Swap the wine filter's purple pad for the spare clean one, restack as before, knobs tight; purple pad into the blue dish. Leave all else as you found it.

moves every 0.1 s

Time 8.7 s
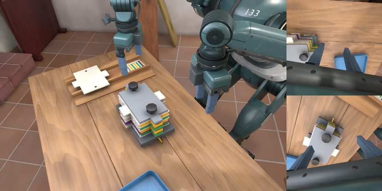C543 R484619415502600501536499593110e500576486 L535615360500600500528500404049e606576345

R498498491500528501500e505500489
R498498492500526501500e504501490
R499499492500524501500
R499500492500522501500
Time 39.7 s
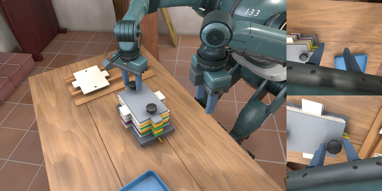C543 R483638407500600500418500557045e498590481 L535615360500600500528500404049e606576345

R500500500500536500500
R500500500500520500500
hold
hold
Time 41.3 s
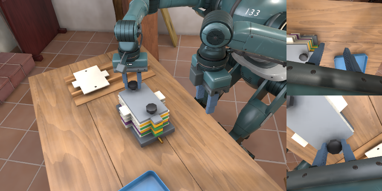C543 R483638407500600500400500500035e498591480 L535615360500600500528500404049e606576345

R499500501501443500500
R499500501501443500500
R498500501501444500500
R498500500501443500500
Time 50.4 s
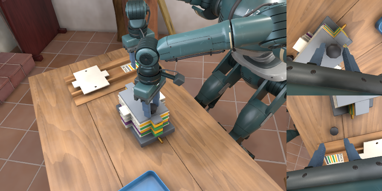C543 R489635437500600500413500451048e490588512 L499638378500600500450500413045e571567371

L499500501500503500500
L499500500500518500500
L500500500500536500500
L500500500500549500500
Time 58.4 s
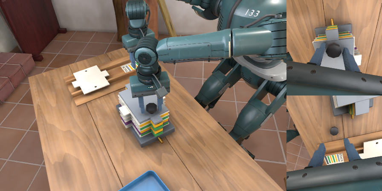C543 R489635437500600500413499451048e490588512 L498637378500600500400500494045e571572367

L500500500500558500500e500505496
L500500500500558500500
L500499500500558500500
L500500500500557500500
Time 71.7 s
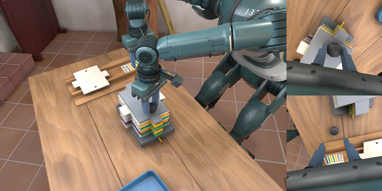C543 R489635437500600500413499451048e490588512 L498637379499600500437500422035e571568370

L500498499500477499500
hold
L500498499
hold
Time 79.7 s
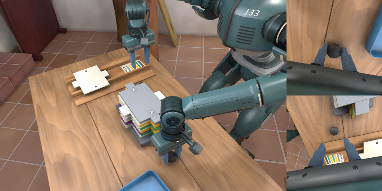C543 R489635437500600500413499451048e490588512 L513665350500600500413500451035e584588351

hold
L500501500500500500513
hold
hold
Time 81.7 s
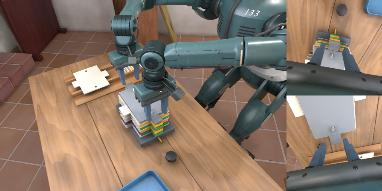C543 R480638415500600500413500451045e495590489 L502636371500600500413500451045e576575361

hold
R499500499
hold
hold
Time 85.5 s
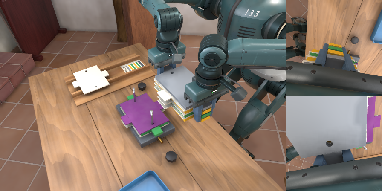C543 R515630403500600500412500452031e501583478 L538629361500600500412500452031e608571347

R544515487 L544514487e544513488
R537528489500499500500 L538526489e536518490
R524540493 L525538493e523526490
R512546497 L513545497e510528491
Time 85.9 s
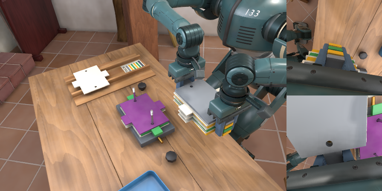C543 R528643399500600500413500451031e504587471 L551643357500600499413500451031e623578342

R504550500 L505549500e500524493
R501549501 L502548501e495520495
R500542501 L501541501e496521495
R500532501 L500531501e495515497
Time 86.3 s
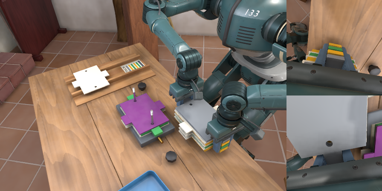C543 R529661399500600500413500451031e504598470 L552661357501600499413500451031e622588340

R500521500 L500520501
R500512501 L500511501
R500504500 L500503501
R500500500
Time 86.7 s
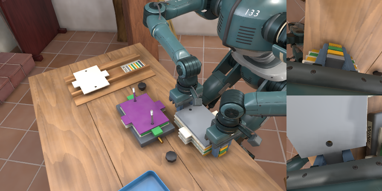C543 R529668399500600500413500451031e504601469 L552667357500600500413500451031e621591339

R500500500
hold
R500502500499500500517 L500500500500501500524
hold
L501500500
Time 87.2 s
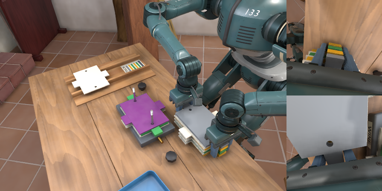C543 R529668399500600500413500451036e504601469 L552667357500600499413500451041e621591339

hold
hold
hold
R500499500 L500499500
R500493500 L500494500
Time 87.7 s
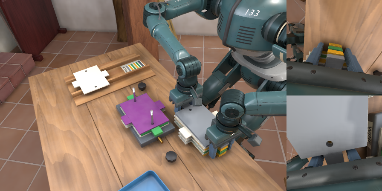C543 R529668399500600500413500451048e504601469 L552667357500600500413500451055e621591339

R500485500 L500486500
R500471500 L500472500
R499459501 L499461500
R497457503500502500500 L498458502500501500500
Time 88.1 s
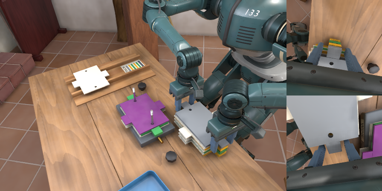C543 R529660399500600500413500451048e503595470 L552659357500600500413500451055e623588340

R492464506501505500500 L495464505500505500500
R482477514501510500500 L485476514500514500500
R470490522500516500500 L476489524500523500500e470486505
R461498529500521500500 L467497532500531500500e459486508
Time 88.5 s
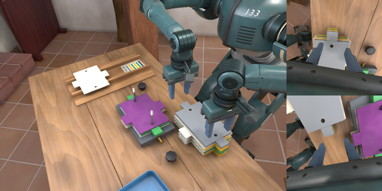C543 R522647405500600500407500464048e500590477 L546646362500600500405500469055e617583341

R456500533500524500500 L463500537499537500500
R454500535500526500500 L461501539499539501500
R454500534500526500500 L461500539500538501500
R454499534500525500500 L460500539500539501500
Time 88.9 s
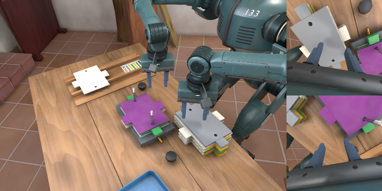C543 R505647417500600500400500495048e493590493 L532646376499600499401499516055e597580346

R455500534500525500500 L460500539499539501500
R454500535500525501500 L461500539499539501500
R454500535500525501500 L462501538499538501500e458502527
R454499534500525500500 L467502533499533500500
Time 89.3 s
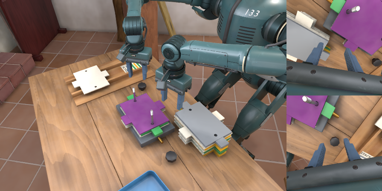C543 R486646431499600500405500531048e490591508 L516645392498600499425499566055e578581357

R455500534500525500500 L474504526499526500500
R455500534500525500500e500499523 L484508515500516501500
R455500534500525500500 L492511507500507501500
R455499533500525500500 L498508502500502501500
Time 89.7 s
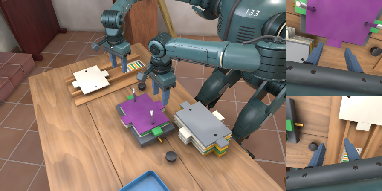C543 R464646447500600500426500567048e490591518 L506649401497600498451500587055e570583363

R457502533500524501500
R464511528500520501500
R472520521500515500500
R484523511501508500500
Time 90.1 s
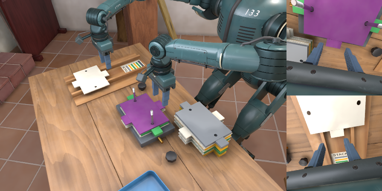C543 R450649458500600500447500585048e489594522 L506649402497600498451500587055e570584363

R493518504501503501500
R499510501500501501500
hold
hold
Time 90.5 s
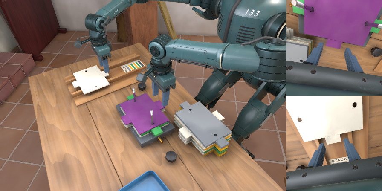C543 R447656460500600500451500587048e489596522 L506649401497600498451500587055e570584363

hold
hold
R500503499 L500504500
R500507499 L500508500499500501500
R500513499 L500513499499500502500
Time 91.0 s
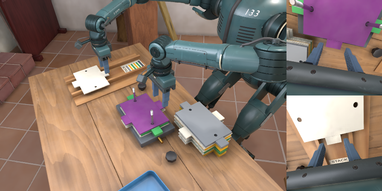C543 R447657460500600500451500587048e489597522 L506651401496600498451500587055e570584363

R500516499 L500516499499500503500
R500514499 L500515499
R500510499 L500510500
L500505500
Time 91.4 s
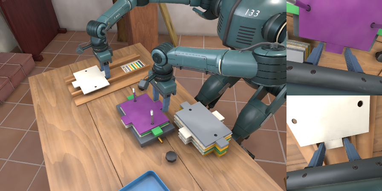C543 R447662460500600500451500587048e489599522 L506657401494600497451500587055e570587362

hold
R500500500
R500500500500500500495 L500500500500500500495
hold
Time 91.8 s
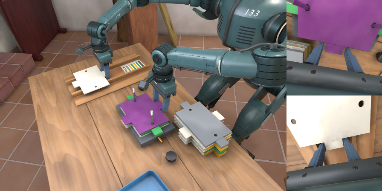C543 R447663460499600500451500587043e489599522 L506657401494600497451500587050e569587362

R500500500500500500495 L500500500500500500495
hold
L500499500500500500495
hold
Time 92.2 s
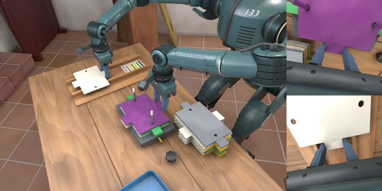C543 R447663460499600500451500587041e489599522 L506657401494600497451500587042e569587362

R500500500500500500495 L500500500500500500495
L500500500
hold
hold
R500499500
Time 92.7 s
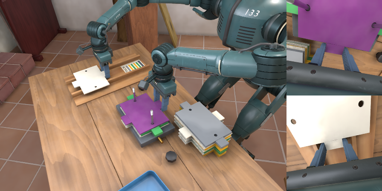C543 R447663460500600500451500587041e489599522 L506657401494600497451500587042e569587362

R500495500 L499497500498500503500
R500488500 L499494500497500506500
R500477500 L499487500495500509500
R501468500 L500480499494500510500
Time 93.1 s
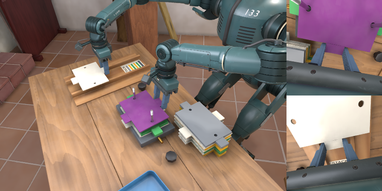C543 R447656460499600500451500587041e489597522 L505653401484598491451500587042e571584361

R501463500 L499473499496500507500
R501464500 L499470500
R500473499 L500476500
R500483500 L500484500
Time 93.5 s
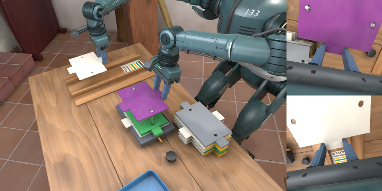C543 R447643459499600500451500587041e490592522 L506643401480597489451500587042e574578361

R500493500 L500493500e501493502
hold
hold
hold
hold
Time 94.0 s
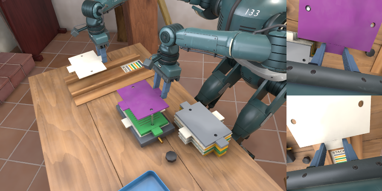C543 R447642459500600500451500587041e490591522 L505642401480597489451500587042e574577362

R500493500 L500493500
R502486498 L500485499
R509478491 L500473497
R519477482e503485492 L500467492
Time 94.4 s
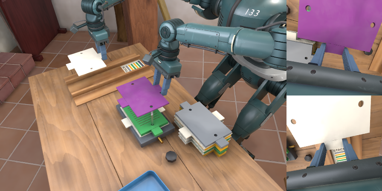C543 R448638459499600500451500587041e490589521 L506638401481598489451500587042e575574362

R528484472 L500472479
R535493465 L500483464499499500500
R538500462 L500493452500498500500
R539500461 L500498446500497500500
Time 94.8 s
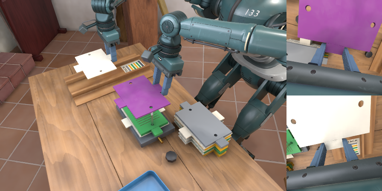C543 R460633447499600500451499587041e491585514 L506628390481597489450500587042e581573357

R540500461 L501500444500497500500
R540500461 L501501443499498500500
R540501461 L500500443499498500500
R539501461 L500500443499498500500e512505492
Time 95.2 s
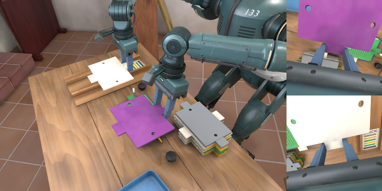C543 R479633429499600501451499587041e492583502 L506627364481598488447500585042e588577351

R539500461 L501500444499497500500
R540500461 L501499444
R539500461 L500500444500498500500
R537501463 L500501444500498500500
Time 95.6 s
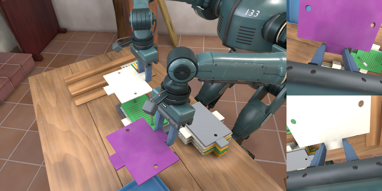C543 R496633412500600501451499587041e497582487 L507627340482598488444500583042e591580349

R532504468e515497470 L500503444499497501500
R525508476 L500508446499497501500
R514512486499500500500 L500521453499498500500
R505515495 L500536464
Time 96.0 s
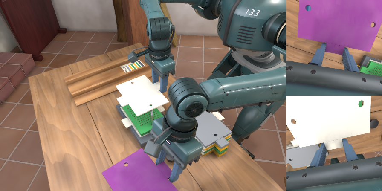C543 R507636402500600501451499587041e502583477 L507632318482598487441500581042e587585349

R500510499 L500544478
L500544490
L500534497
L499522500
